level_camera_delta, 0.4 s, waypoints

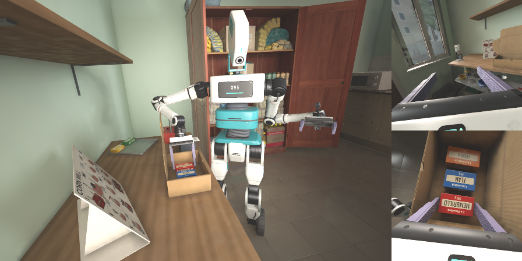R -95 485 894, 7 93 -36, -98 0 -20, 108. L 604 304 862, -59 7 -81, -81 3 59, 128. Base. Camera 1296, -2 30 95, 100 6 0

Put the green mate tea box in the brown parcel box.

R499485502500500500507 L500500500 B500500500
